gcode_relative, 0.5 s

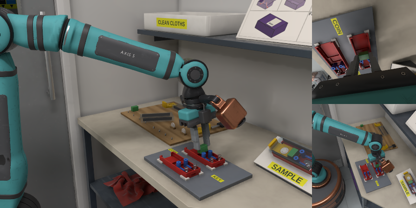R 577 -311 59, 8 -15 -99, 100 -2 9, 29. Camera -48 -973 482, 54 78 -31, 82 -57 -2

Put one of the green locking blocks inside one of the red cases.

G91 G1 X-1.3 Y1.7 Z-7.1 A0.0 B0.0 C0.0 S24.5
